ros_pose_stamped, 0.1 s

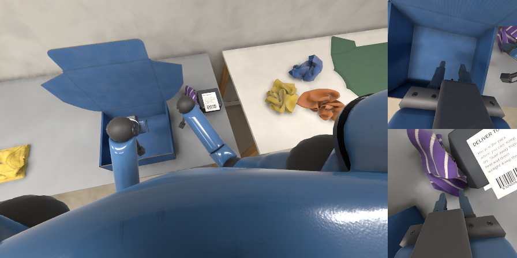R 519 -84 848, 39 -15 -91, -37 -93 0, 32. L 408 158 974, 44 0 -90, 0 -100 0, 35. Base. Camera 88 -12 1594, 39 -8 -92, -20 -98 0
right_pose: {position: {x: 0.5191, y: -0.0840, z: 0.8478}, orientation: {x: 0.959, y: -0.186, z: 0.213, w: 0.040}}
right_gripper: {position: 0.0323}
left_pose: {position: {x: 0.4075, y: 0.1579, z: 0.9738}, orientation: {x: -0.974, y: 0.002, z: -0.226, w: 0.001}}
left_gripper: {position: 0.0351}
base: {forward: 0.0000, left: 0.0000, turn_left: 0.000}

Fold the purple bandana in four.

right_pose: {position: {x: 0.5206, y: -0.0848, z: 0.8416}, orientation: {x: 0.959, y: -0.185, z: 0.212, w: 0.040}}
